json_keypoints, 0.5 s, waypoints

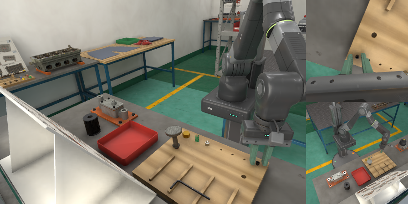R 560 262 36, 0 -1 -100, 47 -88 0, 21. Base. Camera 1056 329 465, -65 -60 -46, -65 76 -7
{"arm": {"points": [560.4, 262.9, 155.9, 550.3, 280.4, 35.9, 569.4, 244.2, 36.0]}, "base": [0.0, 0.0, 0.000]}

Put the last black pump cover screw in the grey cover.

{"arm": {"points": [560.8, 262.3, 156.0, 555.6, 270.6, 36.0, 564.9, 252.9, 36.1]}, "base": [0.0, 0.1, 0.000]}
